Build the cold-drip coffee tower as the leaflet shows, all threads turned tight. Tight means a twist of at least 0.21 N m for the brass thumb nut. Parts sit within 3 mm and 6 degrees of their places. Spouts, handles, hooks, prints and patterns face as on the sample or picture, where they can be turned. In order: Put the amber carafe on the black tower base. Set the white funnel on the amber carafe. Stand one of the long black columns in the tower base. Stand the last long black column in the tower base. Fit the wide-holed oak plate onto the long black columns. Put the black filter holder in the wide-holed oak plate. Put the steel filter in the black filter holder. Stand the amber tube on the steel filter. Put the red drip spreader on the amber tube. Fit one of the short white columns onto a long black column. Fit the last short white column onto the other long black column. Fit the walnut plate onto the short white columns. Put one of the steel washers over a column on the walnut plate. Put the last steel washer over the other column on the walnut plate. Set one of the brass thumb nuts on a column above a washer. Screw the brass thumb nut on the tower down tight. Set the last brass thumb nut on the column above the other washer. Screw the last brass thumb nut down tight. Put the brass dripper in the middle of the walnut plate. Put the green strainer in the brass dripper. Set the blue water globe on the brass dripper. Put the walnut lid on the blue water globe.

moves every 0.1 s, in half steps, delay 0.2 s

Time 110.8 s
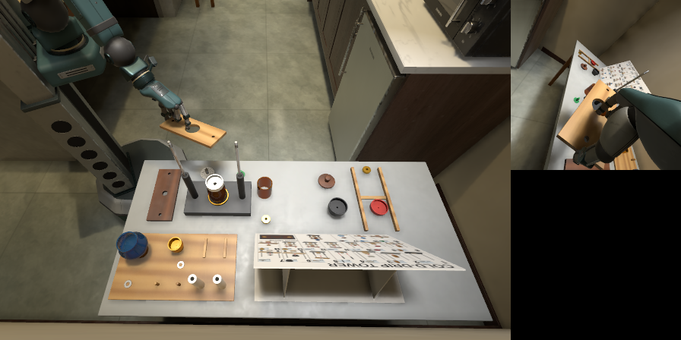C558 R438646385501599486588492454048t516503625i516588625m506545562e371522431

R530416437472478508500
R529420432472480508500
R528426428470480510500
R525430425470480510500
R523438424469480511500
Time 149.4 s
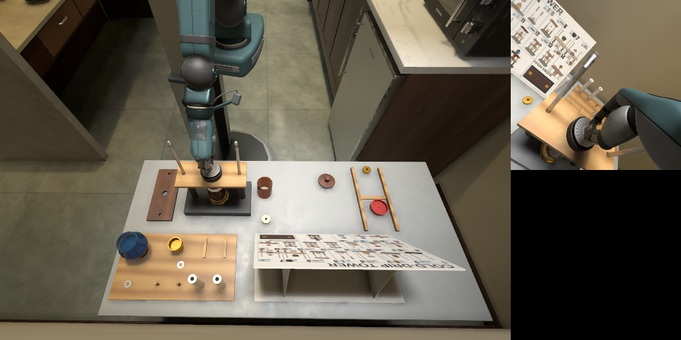C558 R469641340498600499491499400000t516537624i516559625m507544563e475520425

R500512500
R500512500
R500512500
R499508501
hold
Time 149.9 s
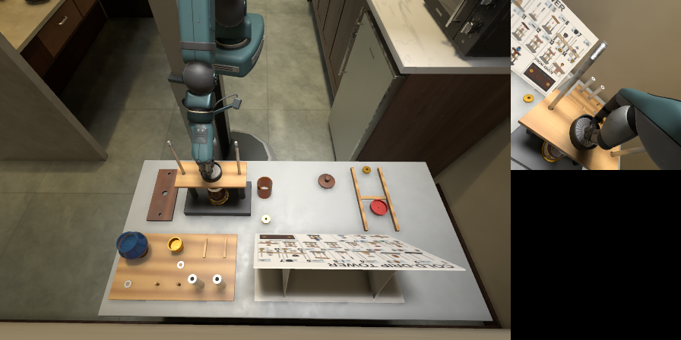C558 R469644340498600500491499400000t516537624i516559625m507544563e475521422

R500500500
hold
hold
Rt501505499i501494499
Rt500501500i500500501
Rt500498500i500502500
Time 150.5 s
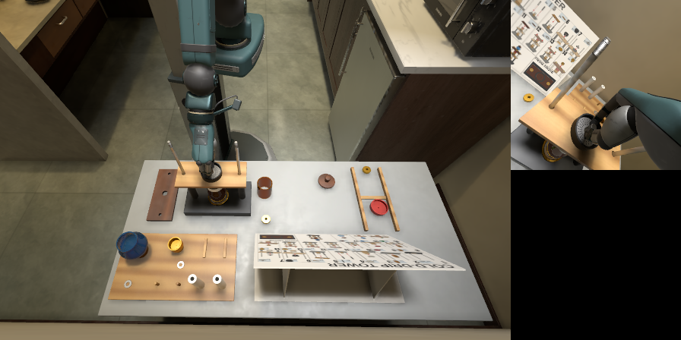C558 R469645340498600500491499400000t516537624i516559625m507544563e475522421

Rt500496499i500504499
Rt500496500i500504499
Rt500497500
Rt500496500m500499505
Rt500497500m500499506
Ri499500500m500501507
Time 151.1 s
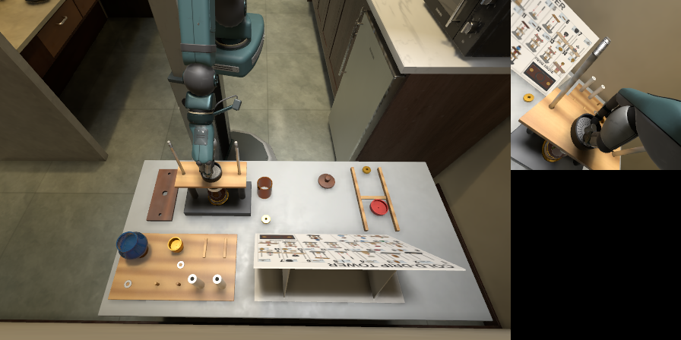C558 R469645340498600500491499400006t516532624i516564625m507544563e475522421

Ri499500500m500500506
Rm500500505
Rt500499500
Rm499500502
R500490500
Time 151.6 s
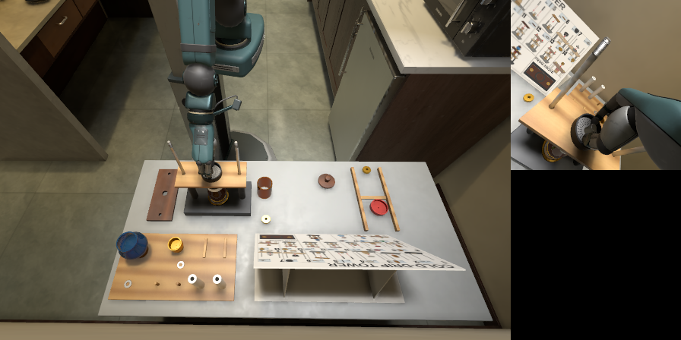C558 R469645340498600500491499400009t515530624i515564625m507543572e475522421

R500468500m500500501
R501442501
R504420501500498500500
R513406499501496501500
R525398497500492503500
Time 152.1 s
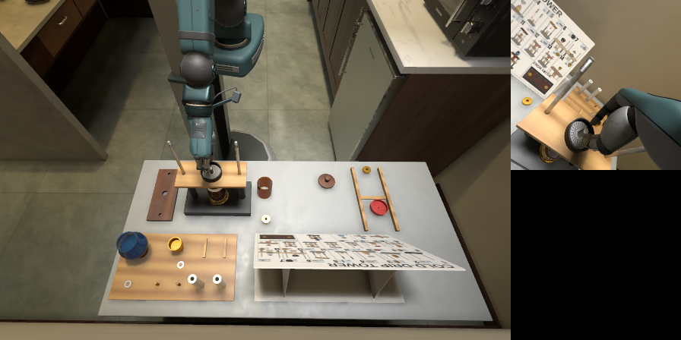C558 R469637340498600499491499400010t515529624i515564625m507543574e475519426

R541400496500486503500
R558408496500478506500
R574428498501474507500
R582452501499470507500
R585482504499470507500
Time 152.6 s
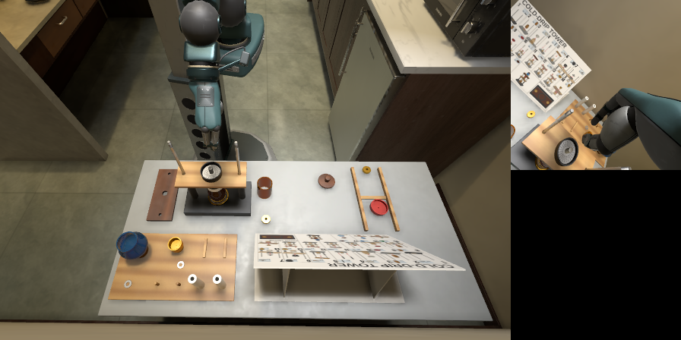C558 R480610340494600499507499400010t515529624i515564625m507543574e479513445

R585508507499470507500
R579536509499470507500
R571564512497472508500
R558586513497474508500
R544598513499478507500
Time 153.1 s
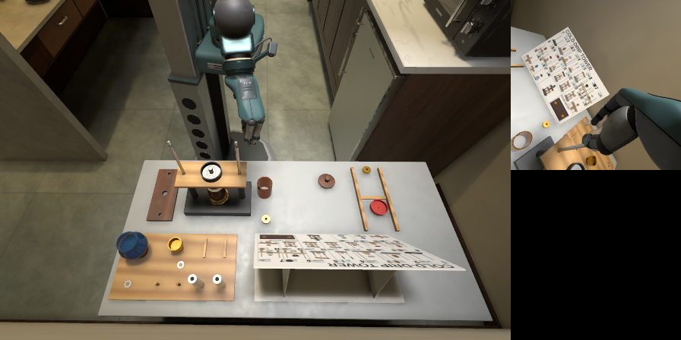C558 R498613341488599495531499405010t515529624i515564625m507543574e482513445

R532606513499484507500
R522610514497486506500
R517610512499490504500
R513612510499492504500
R510610510497494503500
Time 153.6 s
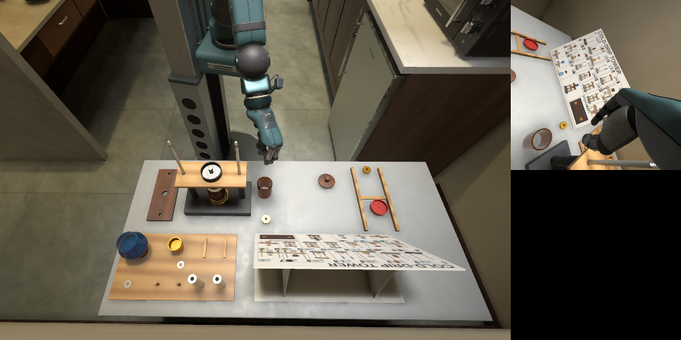C558 R507642345482598491547500412010t515529624i515564625m507543574e488520426

R507608510497494503500
R506594509499496501500
R504572507
R503544506
R503520503
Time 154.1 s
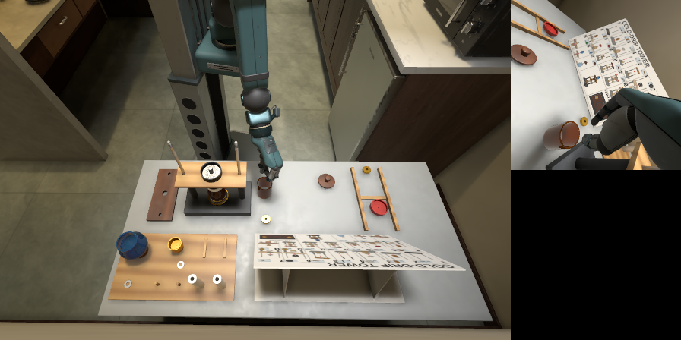C558 R508666346481597489551500414010t515529624i515564625m507543574e492531409

hold
hold
R500498500
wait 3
R500502500t500487500i500513500
R499506501t500479500i500521500
R499506501
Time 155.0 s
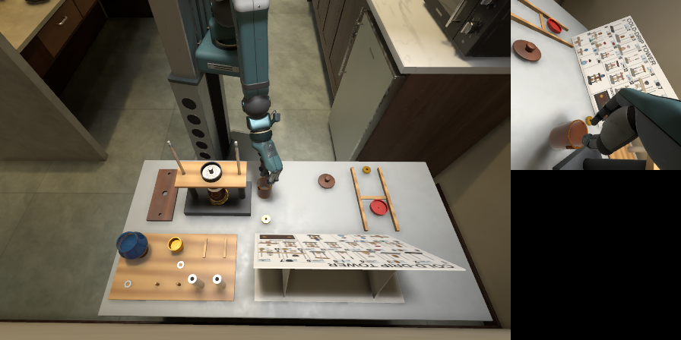C558 R508670347481597488551500414010t515529624i515564625m507543574e494535405

R500506500t500489500
R500506500
R500506500
R500508500
R500512500
